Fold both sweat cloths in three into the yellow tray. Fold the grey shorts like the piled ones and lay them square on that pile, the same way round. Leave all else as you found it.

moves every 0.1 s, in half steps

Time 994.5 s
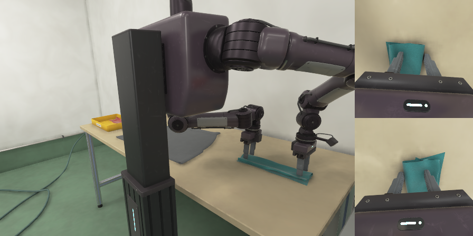C514 R621610443498600498425497434047e615505380 L582610487493600504573503568048e499560486

R498510499 L497510500
R497506500 L497508500
R497502500
hold
hold
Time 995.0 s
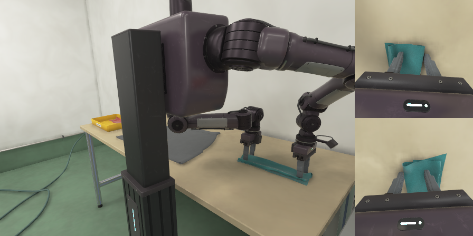C514 R622612443498600498425497434047e615506380 L582611487493600504573502568048e499560485

R497502500499500502495 L497502500500500500496
hold
hold
hold
L498502503500500500497
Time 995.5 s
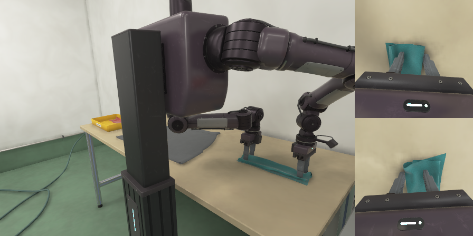C514 R622612443498600498425497434042e615506381 L582611487493600504573503568041e499560485

hold
R496502499500500500495 L497502500501500498496
R494502498 L496502499
R494502495500500500495 L494502498502500501494
R494502495 L494502498
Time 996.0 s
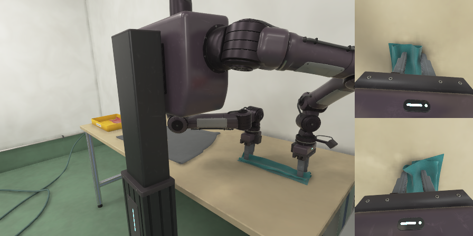C514 R621612443498600498425497434032e615506380 L582611487493600504573503568032e499560485

R494502495499500502494 L494502498500500500495
R492502494 L492502497
R494502495500500500496 L491502498501500498495
R494502495 L491502498
R494502495500500500494 L492502497500500500494
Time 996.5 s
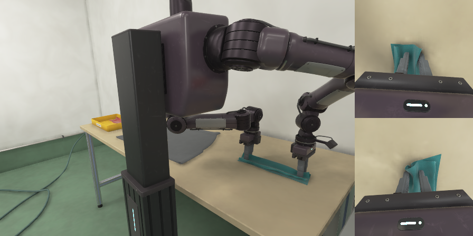C514 R620612442498600498425497434023e615506379 L581611486493600504574502568022e498561485

R492502494 L492504497
R494502495500500500495 L494504498502500501495
R492502497 L492502497
R492502497498500499496 L491504498500500500496
R494502495 L491504498
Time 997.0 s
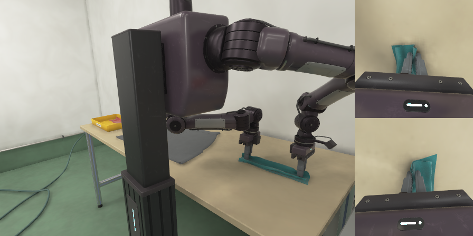C514 R619612441498600498425497434007e615506378 L580611485493600504574502567008e497561485

R494502495 L491504498
R494502495499502502495 L492504497
R494502495 L492504497
R494502495500500500500 L491504498
R493502492 L490504497
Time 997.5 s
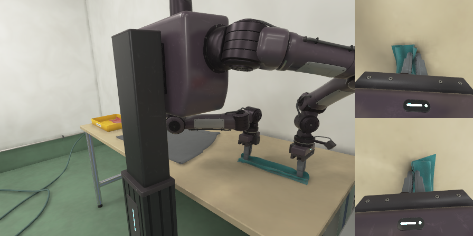C514 R618612440498600498424497435004e615506377 L579611484494600504574502568008e496561486

hold
hold
hold
hold
R497496498e501490508 L494496501e509490502
R497482498e501476508 L494482501e509478502
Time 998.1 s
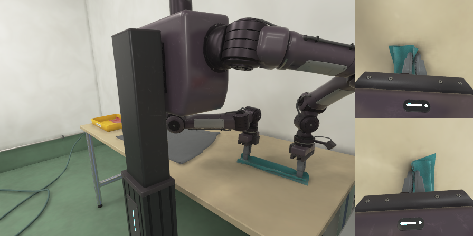C514 R618611440497600498424497435004e615505377 L579611484493600504574502568007e496560486

R499464502e501466506 L497466500500500500495e506464499
R497452500e500458503 L497452500e504458501
R496446499e502456501 L497446500e505456504
R497448500e500458503 L497450500e503458502
R497456500e499460504 L497456500e504460498
